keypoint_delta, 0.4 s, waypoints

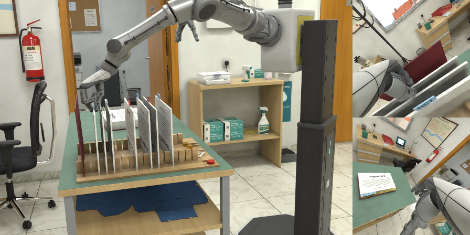R 53 50 2036, 0 100 0, -81 0 58, 104, tips 9 -10 133, 25 112 135, 7 113 135, -11 113 131. L -314 270 1360, 0 100 0, 97 0 24, 0, tips 17 -44 134, 20 -59 135, 7 -47 79, -11 -44 70. Base. Camera 1333, -1 23 97, 100 3 0

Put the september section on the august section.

R500500500500500500500499500 L500496500t504467482i504534481m500500494r500500495
